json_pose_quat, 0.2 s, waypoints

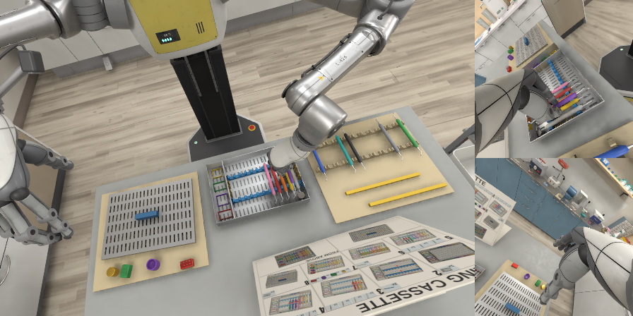R 680 -207 395, 0 0 -100, 100 0 0, 104, tips 9 -10 133, 25 112 135, 7 113 135, -11 113 131. L 570 205 60, -1 17 -98, -2 98 17, 0, tips 17 -39 134, 17 -60 136, 7 -49 68, -11 -46 60. Base. Camera 882 85 721, -50 -2 -87, 21 97 -15
{"right": {"position": [0.680, -0.207, 0.395], "rotation": [0.000, 0.707, 0.707, -0.001], "gripper": 0.104, "thumb": [0.009, -0.010, 0.133], "index": [0.025, 0.112, 0.135], "middle": [0.007, 0.113, 0.135], "ring": [-0.011, 0.113, 0.131]}, "left": {"position": [0.570, 0.205, 0.060], "rotation": [0.005, 0.010, -0.996, -0.087], "gripper": 0.000, "thumb": [0.017, -0.039, 0.134], "index": [0.017, -0.060, 0.136], "middle": [0.007, -0.049, 0.068], "ring": [-0.011, -0.046, 0.060]}, "base": [0.000, 0.000, 0.000]}

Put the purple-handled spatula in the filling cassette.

{"left": {"position": [0.574, 0.153, 0.059], "rotation": [0.004, 0.010, -0.996, -0.091], "thumb": [0.017, -0.048, 0.132], "index": [0.019, -0.051, 0.133], "middle": [0.007, -0.048, 0.068], "ring": [-0.011, -0.045, 0.061]}}
